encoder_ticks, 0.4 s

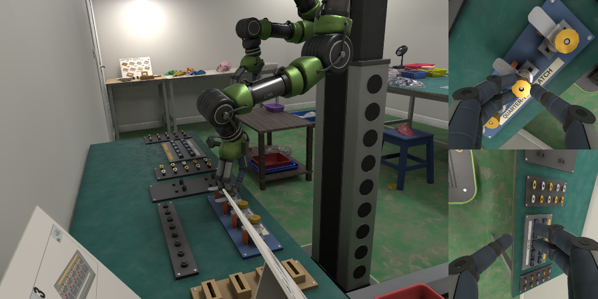R joints -10 -46 143 0 -108 2, 225 -198 248, 47 7 -88, 87 12 48, 26, tips 0 -22 145, 12 21 147, -12 21 147. L joints 7 4 76 17 -112 26, 432 237 70, 7 1 -100, -85 -53 -7, 15, tips 0 16 145, 12 -17 147, -12 -15 147. Torso joints 830. Base. Camera 707 1006 450, -30 -90 -31, -94 33 -6
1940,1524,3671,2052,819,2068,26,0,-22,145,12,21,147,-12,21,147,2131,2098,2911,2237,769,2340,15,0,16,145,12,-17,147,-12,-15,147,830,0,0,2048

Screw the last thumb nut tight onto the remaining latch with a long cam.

1940,1525,3671,2052,818,2068,26,0,-22,145,12,20,147,-12,21,147,2033,2102,2905,1869,767,1765,0,0,8,142,12,-8,144,-12,-9,144,830,0,0,2048
